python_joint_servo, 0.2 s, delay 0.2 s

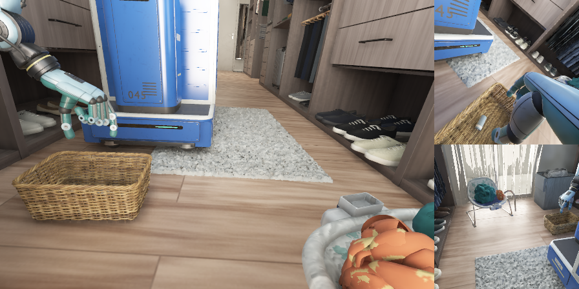R joints 16 65 32 84 -124 -35 0, 670 -37 212, 0 0 -100, -31 95 0, 56, tips 18 5 148, 18 105 149, 7 52 88, -12 48 79, -26 46 71. Camera 1216 293 421, -93 1 -38, -2 100 6
arm.servo_j([0.280, 1.130, 0.555, 1.469, -2.164, -0.616, -0.008])
arm.gripper.move(0.056)
arm.move_thumb(0.018, 0.005, 0.148)
arm.move_index(0.018, 0.105, 0.149)
arm.move_middle(0.007, 0.052, 0.088)
arm.move_ring(-0.012, 0.048, 0.079)
arm.move_little(-0.026, 0.046, 0.071)

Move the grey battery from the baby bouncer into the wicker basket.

arm.servo_j([0.280, 1.126, 0.551, 1.474, -2.171, -0.620, 0.002])
arm.move_thumb(0.018, 0.006, 0.148)
arm.move_little(-0.025, 0.047, 0.071)
